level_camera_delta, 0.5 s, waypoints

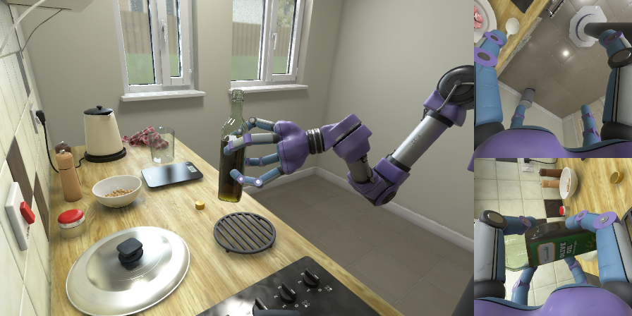R 5 252 609, -95 28 15, 10 70 -71, 79, tips 0 -52 177, 48 -4 177, -5 47 176, -47 5 176. L 746 45 77, 0 100 0, -54 0 84, 195, tips 0 110 179, 110 0 179, 0 -110 179, -110 0 179. Camera 494, 1 39 92, 100 -4 0

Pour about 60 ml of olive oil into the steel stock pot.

R479486392519464510485t500528489i460522479m519463482r537472481 L500500500500500500500
